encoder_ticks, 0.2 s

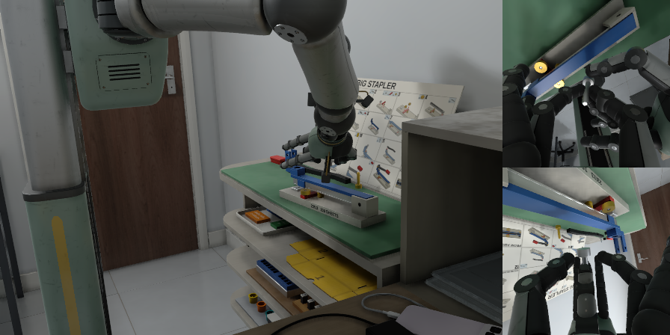R joints 86 62 -121 120 -8 3 -18, 476 -84 919, 26 78 -57, -92 38 9, 29, tips 0 -24 144, 23 98 133, 0 22 146, -23 97 134. L joints 100 4 -108 86 -65 20 -117, 486 -71 937, -14 -15 -98, -35 -92 19, 2, tips 0 12 144, 23 -78 145, 0 -8 146, -23 -79 145. Torso joints 753. Base. Camera 30 -1125 1203, 24 94 -25, 96 -26 -6
3031,2751,669,3419,1953,2080,1839,29,0,-24,144,23,98,133,0,22,146,-23,97,134,3181,2099,816,3029,1306,2272,715,2,0,12,144,23,-78,145,0,-8,146,-23,-79,145,753,0,0,2048

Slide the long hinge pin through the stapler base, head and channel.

3032,2751,670,3419,1953,2080,1839,30,0,-24,145,23,102,130,0,23,147,-23,101,130,3181,2099,816,3030,1306,2272,715,0,0,-1,138,23,-77,145,0,10,137,-23,-79,145,753,0,0,2048
